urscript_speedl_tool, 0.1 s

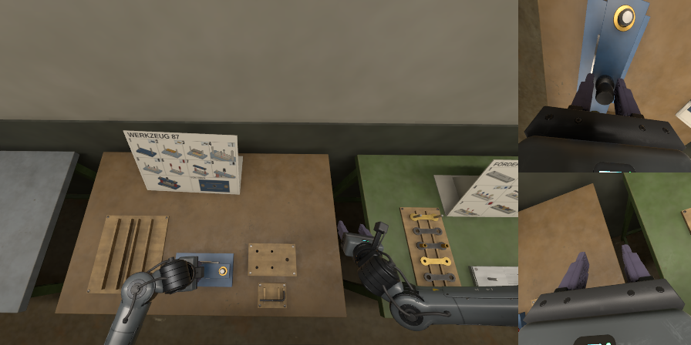R 301 727 87, 10 78 62, 99 0 -16, 58. L -219 832 -48, 0 100 0, -6 0 100, 37. Base. Head 0 69. Camera 953, 0 93 36, 100 0 0

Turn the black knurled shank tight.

speedl(in_tool([0.000, 0.000, 0.000, 0.00, 0.00, 0.00]), a=5) # right
rq_move(98) # right
speedl(in_tool([0.003, 0.003, -0.005, 0.04, -0.05, -2.04]), a=5) # left
rq_move(156) # left
set_base([0.000, 0.000, 0.00])
set_head([0.00, 0.00])
